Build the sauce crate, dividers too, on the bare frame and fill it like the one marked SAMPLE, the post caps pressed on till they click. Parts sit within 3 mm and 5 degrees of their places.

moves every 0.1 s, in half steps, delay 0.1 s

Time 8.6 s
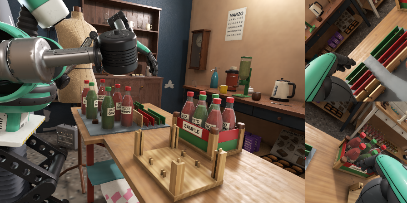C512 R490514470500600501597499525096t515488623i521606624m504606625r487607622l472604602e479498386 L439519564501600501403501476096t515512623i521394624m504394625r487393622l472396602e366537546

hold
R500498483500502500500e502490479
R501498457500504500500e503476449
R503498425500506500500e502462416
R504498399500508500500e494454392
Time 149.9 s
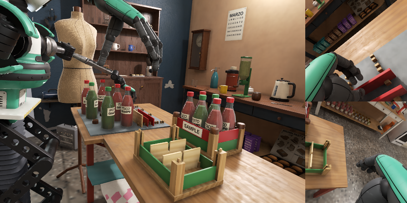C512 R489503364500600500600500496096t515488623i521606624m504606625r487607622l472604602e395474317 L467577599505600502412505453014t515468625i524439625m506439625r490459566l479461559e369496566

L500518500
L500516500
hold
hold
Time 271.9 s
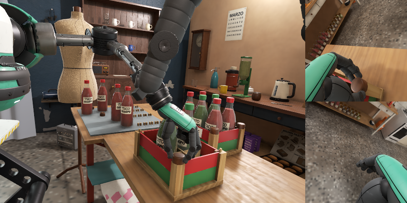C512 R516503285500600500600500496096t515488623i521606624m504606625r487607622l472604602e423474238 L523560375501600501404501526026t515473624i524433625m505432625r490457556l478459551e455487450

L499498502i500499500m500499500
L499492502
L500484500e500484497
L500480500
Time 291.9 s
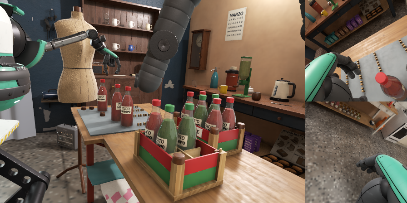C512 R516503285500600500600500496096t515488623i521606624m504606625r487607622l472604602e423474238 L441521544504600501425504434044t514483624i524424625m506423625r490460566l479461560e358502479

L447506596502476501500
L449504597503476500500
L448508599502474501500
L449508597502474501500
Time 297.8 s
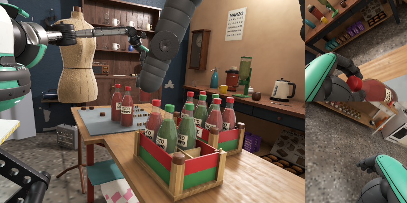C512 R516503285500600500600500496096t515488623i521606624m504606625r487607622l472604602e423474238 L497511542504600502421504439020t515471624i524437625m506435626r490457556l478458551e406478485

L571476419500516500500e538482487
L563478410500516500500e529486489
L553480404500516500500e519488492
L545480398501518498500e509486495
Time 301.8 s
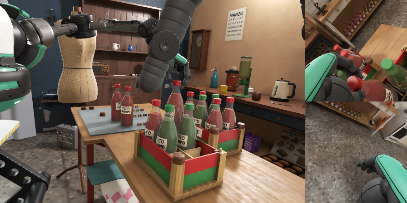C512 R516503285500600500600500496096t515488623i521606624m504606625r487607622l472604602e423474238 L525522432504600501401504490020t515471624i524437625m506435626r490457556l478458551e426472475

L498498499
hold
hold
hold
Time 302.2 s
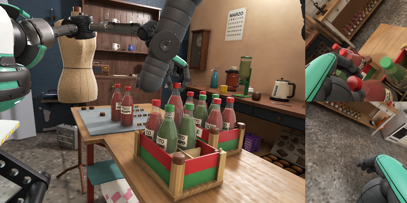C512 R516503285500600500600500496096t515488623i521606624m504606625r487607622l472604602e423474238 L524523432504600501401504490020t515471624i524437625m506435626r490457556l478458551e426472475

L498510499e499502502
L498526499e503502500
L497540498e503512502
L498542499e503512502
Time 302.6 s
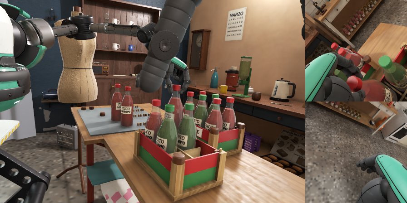C512 R516503285500600500600500496096t515488623i521606624m504606625r487607622l472604602e423474238 L525527432504600501401504490020t515471624i524437625m506435626r490457556l478458551e427473475

L498542499e503514502
L498532499e504512501
L497522498e504512501
L498512499e503504500
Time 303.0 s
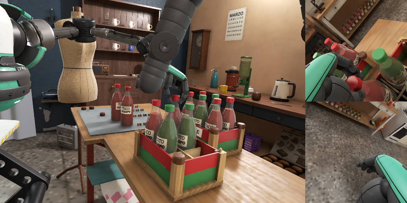C512 R516503285500600500600500496096t515488623i521606624m504606625r487607622l472604602e423474238 L525537432504600501401504490020t515471624i524437625m506435626r490457556l478458551e428476476

L498508499e504502498
L498512499t502478492i498510496m500513494e503504500
L498510499t500492498i499504499m500505498e500500500
Lt500501500i500499500m500499500e499502502
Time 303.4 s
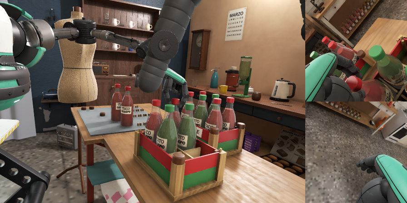C512 R515503285500600500600500496096t515488623i521606624m504606625r487607622l472604602e423474238 L525538432505600501401505490020t515471624i524437625m506435625r490457556l478458551e428476475

L498508503t500501500i500499500m500498500
Lt500501500i500498500m500498500
Lt500501500i500498500m500498500
L499504502t500505500i500494500m500495500r500501501l500501501
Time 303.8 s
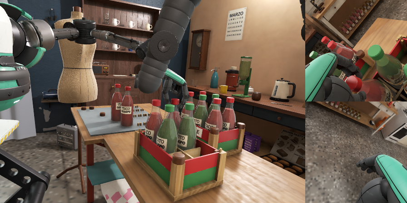C512 R516503285500600500600500496096t515488623i521606624m504606625r487607622l472604602e423474238 L525539432505600501401505490026t515474624i525435625m506433625r490457556l478458551e428476476

Lt500508500i499490500m500493500r500501502
Lt500506500r500502506l501502505
Li499496500r500501504l501501504
Lr500503504l501501506
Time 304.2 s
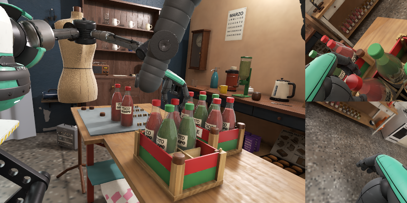C512 R516503285500600500600500496096t515488623i521606624m504606625r487607622l472604602e423474238 L524539432504600501401504490041t515481624i524425625m506426625r490459561l478460555e428477476

Lr500502504
Ll500501504
Ll500500502
Lr500499501
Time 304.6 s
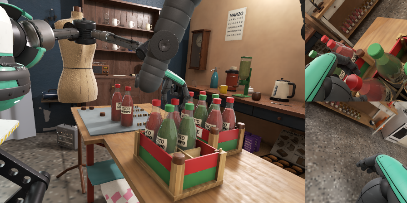C512 R516503285500600500600500496096t515488623i521606624m504606625r487607622l472604602e423474238 L524539432504600501401504490041t515481624i523425625m506425625r490460565l478461560e428477476

Lr500499501
L500496497r500499501
L498492496t500498501i500502501m500503500
L498492496t500492501i500507501m500509500r500500501
Lt500488500i500512500m500512500
Lt500494500i500507500m500505500
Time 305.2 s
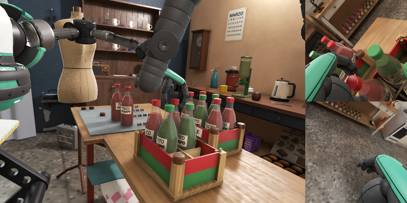C512 R516503285500600500600500496096t515488623i521606624m504606625r487607622l472604602e423474238 L524538431504600501401504490028t515475625i524432626m506433626r490460566l478461560e428476475

Lt501490497i500506498m500504498r500500499l501500499
Lt502480493i499509496m500509495r500500497l501500497
Lt503473489i498513495m499513494
L500494500t502474490r500500497
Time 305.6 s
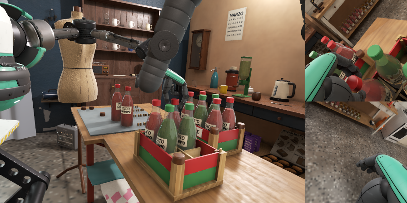C512 R516503285500600500600500496096t515488623i521606624m504606625r487607622l472604602e423474238 L524539431504600501401504490021t516471624i524435625m506434625r490460564l479461557e428476475

L500492500t503473490i498514496m499515494r500500497l500500498
L500490503t503471489i498515496m500516494l500500498
L500488503t503468486i498517494m500517492r500500497l500500498
L500488503t503464483i497518493m500518491r500500497l501499498
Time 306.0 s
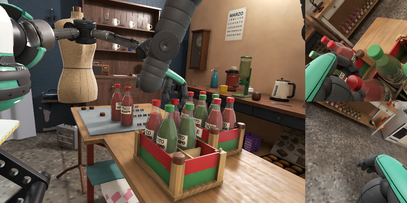C512 R516503285500600500600500496096t515488623i521606624m504606625r487607622l472604602e423474238 L524538432504600501401504490020t516471624i524436625m505435625r490460561l479460555e428476476

L500488503l501499498
Lt503463483i496520493m500521491r500499498l500499498
hold
L498490499
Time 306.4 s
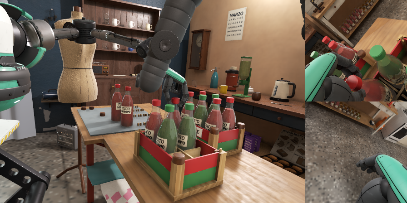C512 R516503285500600500600500496096t515488623i521606624m504606625r487607622l472604602e423474238 L525537432504600501401504490020t516470624i523436625m506435625r491460558l479459553e428476476

Lt503464484i498519493m499519491r499499499l500499498
Lt502467486i498517494m499517492
L497492500t502470488i498516495m499516493r500499499
Lt501471489i497515495r500499499
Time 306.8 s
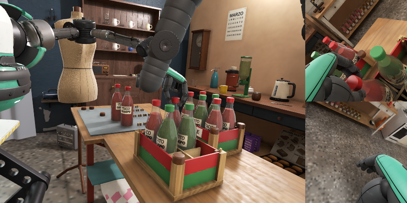C512 R516503285500600500600500496096t515488623i521606624m504606625r487607622l472604602e423474238 L524537432504600501401504490020t516470624i525436625m505435626r490459557l478458551e427476476

Lt501473489i497514495m500515493
Lt501474490i497513495r500499499
L497498500t501475491i498513496m501514494r500499499
L497502500t501474491
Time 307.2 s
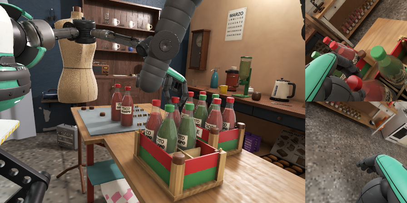C512 R516503285500600500600500496096t515488623i521606624m504606625r487607622l472604602e423474238 L524537432504600501401504490020t516471624i524436625m505435626r490458556l478458551e427476476

L497504500t501472489i498514495m500515493
L498510499t501478493i498510497m500511495
Lt500492498i499503499m500504499
Lt500501500i500499500m500499500
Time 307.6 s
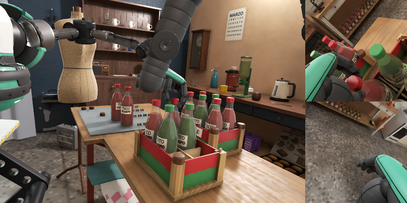C512 R516503285500600500600500496096t515488623i521606624m504606625r487607622l472604602e423474238 L524538432505600501401505490020t515471624i525437625m506435625r490457556l478458551e427477476

Lt500501500i500498500m500498500
Lt500501500i500498500m500498500
Lt500502500i500497500m500498500
Lt500505500i500494500m500495500r500501502l500501501
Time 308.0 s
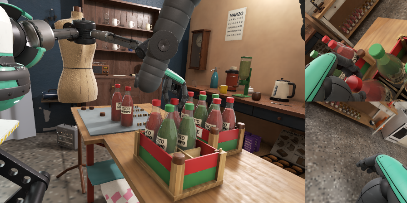C512 R516503285500600500600500496096t515488623i521606624m504606625r487607622l472604602e423474238 L524538432504600501401504490025t515474624i525434625m506433626r490457556l478458551e427477476

Lt500509500i499492500m500492500l501503503
Lt500506500m501494500r500502506l500501504
Lt500503500r500501504l500501503
Ll500500506
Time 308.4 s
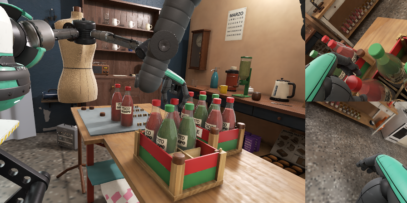C512 R516503285500600500600500496096t515488623i521606624m504606625r487607622l472604602e423474238 L524539432504600501401504490040t515481624i524426625m506425626r490459560l478460554e427477476

Lr500502503
hold
Lr500501503
hold
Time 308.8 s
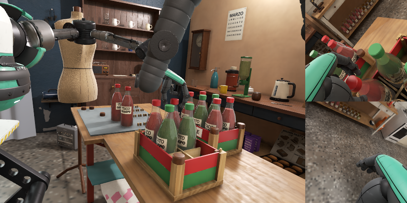C512 R516503285500600500600500496096t515488623i521606624m504606625r487607622l472604602e423474238 L524539432504600501401504490041t515481624i524426625m507425626r490461564l478461559e427477476

hold
L500478500r500499501
L499454502e490478500
L496434505r500499501
L490430513t500502500i500497500m500498500
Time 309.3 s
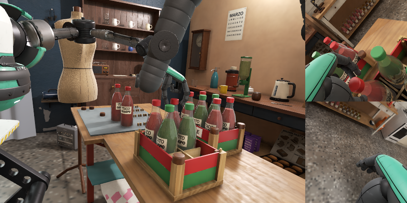C512 R516503285500600500600500496096t515488623i521606624m504606625r487607622l472604602e423474238 L524531433504600501401505490041t515481624i524426625m507425626r490460565l478460559e426473476

L474440533
L453456557499498502500t500502500
L439472577
L430484585500498500500e411518532
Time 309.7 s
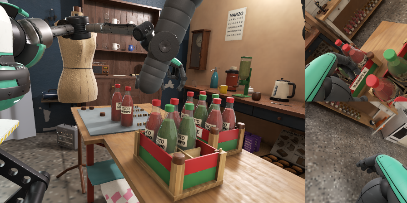C512 R516503285500600500600500496096t515488623i521606624m504606625r487607622l472604602e423474238 L517522441504600500401504489045t515483624i524423626m507423626r490460566l478460559e414474481

L428492588502496501500
L429494587500496503500
L431492588
L429492587499498502500
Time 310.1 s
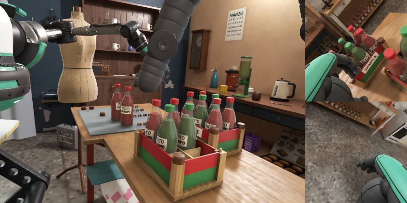C512 R516503285500600500600500496096t515488623i521606624m504606625r487607622l472604602e423474238 L501520461504600500401504487045t515483624i524423626m507423626r490460566l478460559e395480486

L428494588499496502500
L429494587500496503500
L431494588500496503500
L431494588500496503500
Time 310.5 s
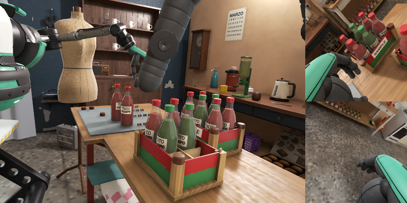C512 R516503285500600500600500496096t515488623i521606624m504606625r487607622l472604602e423474238 L486519479503600500401503485045t515483624i524423626m507423626r490460566l478460559e379489486

L431496588
L431496588502496501500
L429496587e455536483
L428496588499496502500e461532485
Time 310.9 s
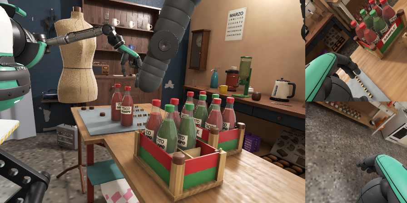C512 R516503285500600500600500496096t515488623i521606624m504606625r487607622l472604602e423474238 L474518495503600500402503483045t515483624i524423626m507423626r490460566l478460559e367496484

L431496588499496502500e468530485
L431498588e474520487
L429500587500496503500e480516490
L429500587e488512493
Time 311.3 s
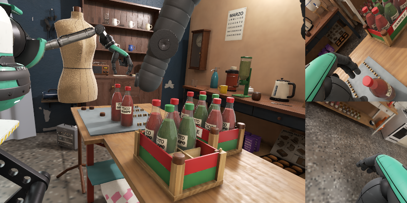C512 R516503285500600500600500496096t515488623i521606624m504606625r487607622l472604602e423474238 L459518513503600500402503481045t515483624i524423626m507423626r490460566l478460559e362501481

L431498588502496501500e489508494
L431500588502496501500e498506499
L429502587
L430502585502496501500
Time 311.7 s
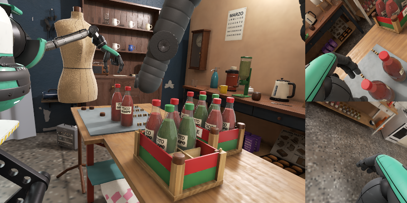C512 R516503285500600500600500496096t515488623i521606624m504606625r487607622l472604602e423474238 L445518531502600500402502478045t515483624i524423626m507423626r490460566l478460559e361502480

L433520582500496503500
L441536575
L454560558
L468576541502498501500
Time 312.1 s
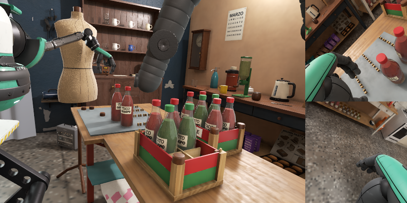C512 R516503285500600500600500496096t515488623i521606624m504606625r487607622l472604602e423474238 L431525549501600499403501477045t515483624i524423626m507423626r490460566l478460559e362501481

L481588524e491516493
L491592511e492520494
L498592503e492524491
L500592500e493520492
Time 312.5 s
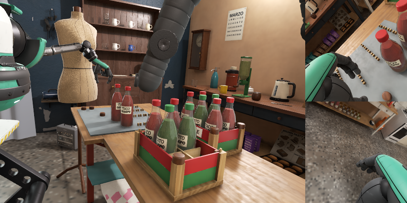C512 R516503285500600500600500496096t515488623i521606624m504606625r487607622l472604602e423474238 L429542552500600499403500476045t515483624i524423626m507423626r490460566l478460559e360504480

L501590498e497512498
L498592499e498512496
L498592499e504510501
L500588500
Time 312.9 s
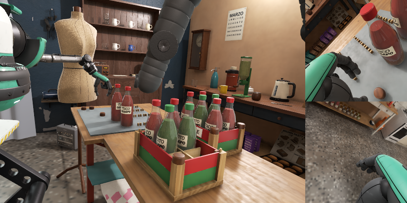C512 R516503285500600500600500496096t515488623i521606624m504606625r487607622l472604602e423474238 L429561552500600499403500476045t515483624i524423626m507423626r490460566l478460559e360507479

L500574500
L499554502
L500528500
hold
